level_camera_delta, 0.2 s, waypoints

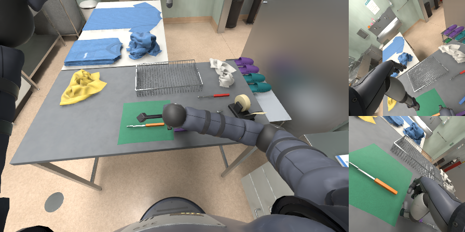R -24 549 360, 0 100 0, -8 0 100, 13, tips 17 27 107, 17 67 108, 7 44 74, -10 41 66, -21 39 60. L -18 127 488, 0 100 0, 10 0 -99, 96, tips 15 12 123, 21 -106 124, 4 -106 125, -13 -107 122, -28 -104 102. Base. Head -6 54. Camera 1437, 0 81 58, 100 0 0

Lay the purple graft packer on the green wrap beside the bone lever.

R544500495500499500501t500499499i501500500m500500500r500500499l500500500 L499500500 B500500500 E499500
